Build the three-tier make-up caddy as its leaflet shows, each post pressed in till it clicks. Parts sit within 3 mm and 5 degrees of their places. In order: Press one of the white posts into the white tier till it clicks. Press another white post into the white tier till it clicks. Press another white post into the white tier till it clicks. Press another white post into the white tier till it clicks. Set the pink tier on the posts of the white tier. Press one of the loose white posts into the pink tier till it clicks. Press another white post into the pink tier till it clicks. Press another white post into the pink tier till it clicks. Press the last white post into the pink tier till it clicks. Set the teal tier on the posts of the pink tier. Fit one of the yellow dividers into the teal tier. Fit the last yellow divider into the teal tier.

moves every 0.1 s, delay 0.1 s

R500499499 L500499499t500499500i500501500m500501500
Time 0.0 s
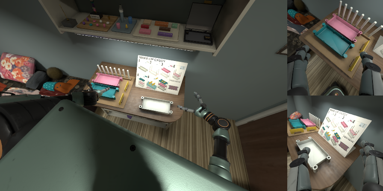C559 R578657338451528582580478556126t500425646i512574647m488574647e572626220 L418658355478574563592494539126t500575645i512426647m488426647e375571281

R499500495 L500498500502497497500t500491500i500509500m500509500
R497501489 L500497502504491493500t500488500i500512500m500512500
R493503480499499499500 L499497506507483486500t500489500i500511500m500511500
R489505471499498498500 L498496509511474478500t500492500i500511500m500511500
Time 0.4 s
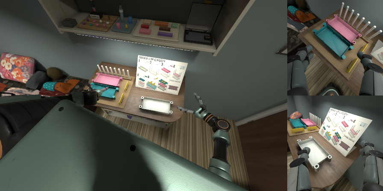C559 R577658336451529582580478556126t500425646i512574647m488574647e571626218 L418657356477573564587486547112t500565646i512436647m488436647e375571281

R485505463499498498500 L497494512515468471500t500493500i500511500m500511500
R483504460499498499500 L498494512516465469500t500494500i500511500m500511500
R481502458499497499500 L498494514517464466500t500494500i500511500m500511500
R480500458499497499500 L498494513517463465500t500494500i500511500m500511500
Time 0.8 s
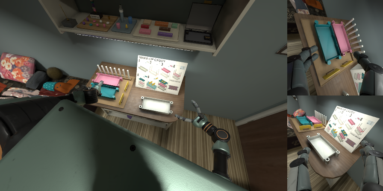C559 R571660321449532580578477559126t500425646i512574647m488574647e568626205 L417656362476569568543445571090t500556646i512449647m488449647e377575279

R480498460499497499500 L498494513518464465500t500493500i500511500m500511500
R481496463499497499500 L498494512518465464500t500492500i500511500m500511500
R484495471499497499500 L498495511518467464500t500491500i500512500m500512500
R489496479499497500500 L499495512518467464500t500491500i500512500m500512500
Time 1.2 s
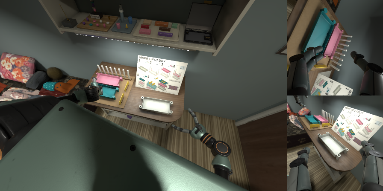C559 R562659305447534577575476562126t500425646i512574647m488574647e564623189 L416653368474564573472423557069t500548646i512462647m488462647e379581277

R494498489 L499495512517467464500t500491500i500512500m500512500
R498499495 L499495512518467463500t500490500i500507500m500507500
L500495511519468462500t500488500i500506500m500506500
L500496510519468461500t500488500i500504500m500504500
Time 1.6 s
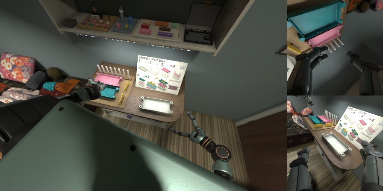C559 R560658301445535576574477564126t500425646i512574647m488574647e563622184 L415652373471559575418445511045t500537646i512474647m488474647e382587275

L500496510519470461500t500494499i500502499m500502499
L500495510519470462500t500491497i500509498m500509498
L500496509519470461500t500495500i500501500m500501500
L501496509520471460500t500493498i500505499m500505499
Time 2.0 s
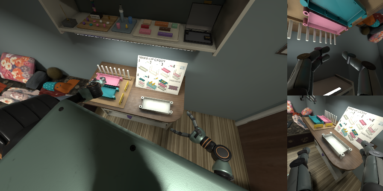C559 R560658301445535576573477564126t500425646i512574647m488574647e563622184 L415650378468555578407499462028t500525644i512480646m488480646e385593274

L501496509520471460500t500486496i500509497m500509497
L502496509519472461500t500500501i500498501m500498501
L502496509520472460500
L502497508520473460500i500493502m500493502
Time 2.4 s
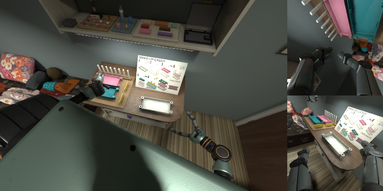C559 R560658301445535576573477564126t500425646i512574647m488574647e563622184 L416649382466551579447559439018t500518644i512483646m488483646e389598274

L503497508520474460500
L504497508520474460500
L504497508520474460500
L505497508521474460500
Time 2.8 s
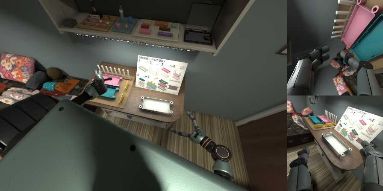C559 R560658301445535576573477564126t500425646i512574647m488574647e563622184 L417648386464548580514588454027t500523646i512478647m488478647e394603275

L505498508521475460500
L505497508521475459500
L506497508521476459500
L507498507521476460500
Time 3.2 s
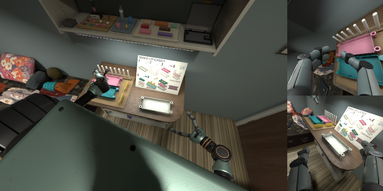C559 R560658301445535576573477564126t500425646i512574647m488574647e563622184 L418647390462545580572569495027t500523646i512478647m488478647e399608276

L507497507521477460500
L507497506520479463500
L506498505516483470500
L505498503512488479500
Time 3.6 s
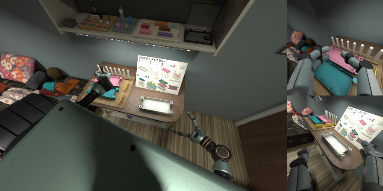C559 R560658301445535576573477564126t500425646i512574647m488574647e563622184 L421647393460543581592517536027t500523646i512478647m488478647e405612277

L502498501507493488500
L501499500503497494500
hold
hold
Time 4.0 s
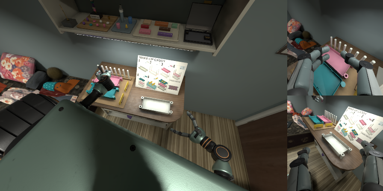C559 R560658301445535576573477564126t500425646i512574647m488574647e563622184 L422647394460543581589499545027t500523646i512478647m488478647e408614278

hold
hold
L500498498
R500499498 L500497497
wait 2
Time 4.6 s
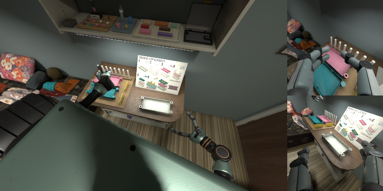C559 R560658300445535576573477564126t500425646i512574647m488574647e563622184 L422646394460543581590500545027t500523646i512478647m488478647e407614277

hold
B500500498
B497501488
B492502471
B487503454
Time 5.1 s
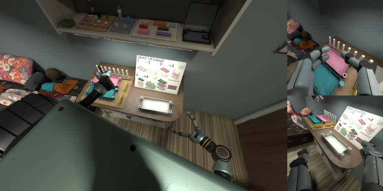C559 R560658300445535576573477564126t500425646i512574647m488574647e563621184 L422646394460543581590500544027t500523646i512478647m488478647e407614276

R499498496 B484503443
B482504437
B484504441
B488503454
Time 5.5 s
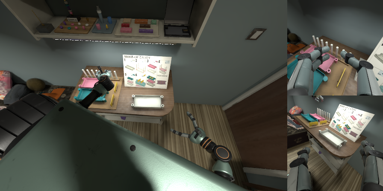C559 R560658300445535576573477564126t500425646i512574647m488574647e564621186 L422646394460542581590500545027t500523646i512478647m488478647e406614276

B492502470
hold
hold
hold
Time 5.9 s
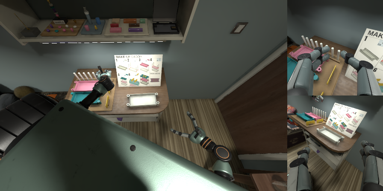C559 R560658300445535576573477564126t500425646i512574647m488574647e563621184 L422646394460543581589500545027t500523646i512478647m488478647e408614278

hold
hold
hold
R500500498 L500499498
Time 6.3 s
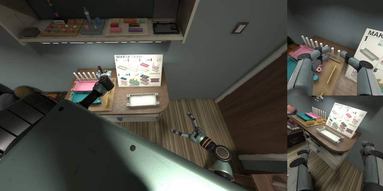C559 R560658300445535576573477564126t500425646i512574647m488574647e562621184 L422646394460543581590500545027t500523646i512478647m488478647e407614277

R500504499e500505500 L500503499e500505500
R500510499e500511500 L500510499e500511500
R500516499e500517500 L500516499e500517500
R500521499e500521500 L500521499e501521500
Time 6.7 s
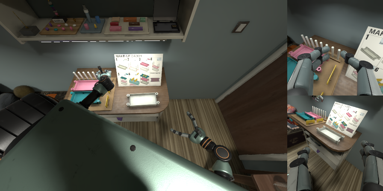C559 R560658300445535576573477564126t500425646i512574647m488574647e563621184 L422646394460543581590500545027t500523646i512478647m488478647e407613277

R500526499e499523501 L500525499e503524499
R500525499e499522502 L500524499e502523499
R500522499e500521501 L500521499e501521500
R500521499e500521500 L500521499e501522500
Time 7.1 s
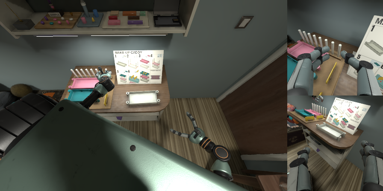C559 R560660300445535576574477564126t500425646i512574647m488574647e562621184 L422648394460543581590500544027t500523646i512478647m488478647e408613277

R500520499e500521500 L500521499e500522500
R500519499e500521500 L500519499e499521500
R500519499e500521500 L500518499e499521500
R500521499e500521500 L500519499e500521500
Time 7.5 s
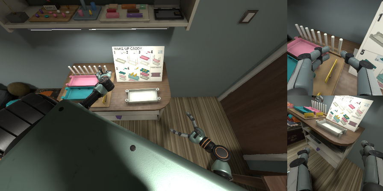C559 R560660300445535576573477564126t500425646i512574647m488574647e562621184 L422648394460543581590500544027t500523646i512478647m488478647e408613277

R500521499e500521500 L500521499e500521500
R500519499e500521500 L500520499e500521500
R500520499e500521500 L500520499e500521500
R500520499e501521499 L500519498e499521500
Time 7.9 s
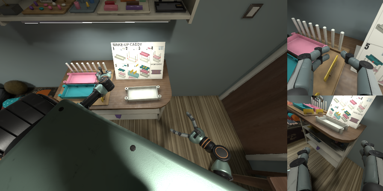C559 R560660300445535576573477564126t500425646i512574647m488574647e562621184 L422648394460543581590500545027t500523646i512478647m488478647e408613277

R500520499e500521500 L500519498e500521500
R500521499e501521500 L500520499e500521500
R500518499e501520499 L500518499e499520501
R500514499e502520498 L500514499e497519502
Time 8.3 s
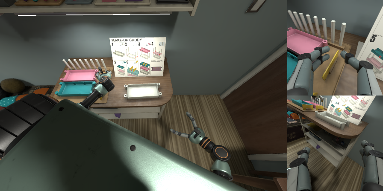C559 R560660300445535576573477564126t500425646i512574647m488574647e562621184 L422648394460543581590500545027t500523646i512478647m488478647e408613277

R500508499e502514498 L500507499e497512502
hold
R500499499
hold
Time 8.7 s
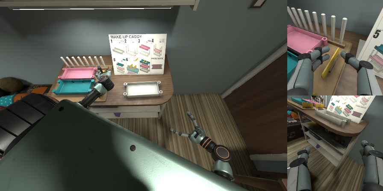C559 R560658300445535576573477564126t500425646i512574647m488574647e563622184 L422646394460543581590500545027t500523646i512478647m488478647e407614277

hold
L501497507
L501495517500501500500
L499493529499502500500
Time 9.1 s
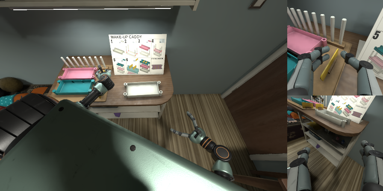C559 R560658300445535576573477564126t500425646i512574647m488574647e563622184 L422645396460543581590500544027t500523646i512478647m488478647e408614278

L497491536499503500500
L497491533499503499500
L497493522
L498495510500501500500
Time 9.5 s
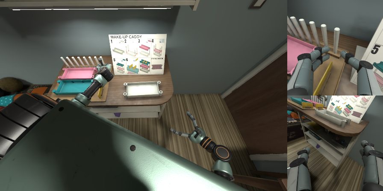C559 R560658300445535576573477564126t500425646i512574647m488574647e562621184 L421643410463544582591500541027t500523646i512478647m488478647e411613288

hold
hold
L501499499
L500500500
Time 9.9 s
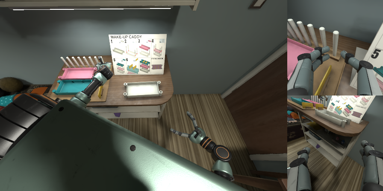C559 R560658300445535576573477564126t500425646i512574647m488574647e563621184 L421642411463544582591500541027t500523646i512478647m488478647e411612290

L498502505
L496505510
L494508515
L492509517t500495500i500505500m500505500
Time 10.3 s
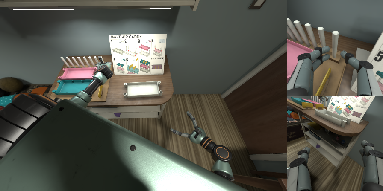C559 R560658300445535576573477564126t500425646i512574647m488574647e563621184 L420644415463544582591500541027t500523646i512478647m488478647e413613292

L493508515t500494500
L494506512t500494500i500505500m500505500
L497502507t500494500i500505500m500505500
Lt500494500i500505500m500505500
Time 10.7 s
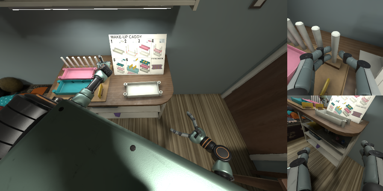C559 R560658300445535576573477564126t500425646i512574647m488574647e563621184 L417648421463544582591500541017t500517646i512483647m488483647e416612296

Lt500494500i500505500m500505500
Lt500498499i500502499m500502499
Lt500494497i500505498m500505498
Lt500490495i500508497m500508497
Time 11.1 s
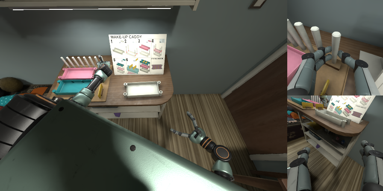C559 R560658300445535576573477564126t500425646i512574647m488574647e562621184 L417647421464544582591500541012t500514646i512485647m488485647e417612297

Lt500487494i500509496m500509496
hold
L500498499i500510496m500510496
L500491499m500509497
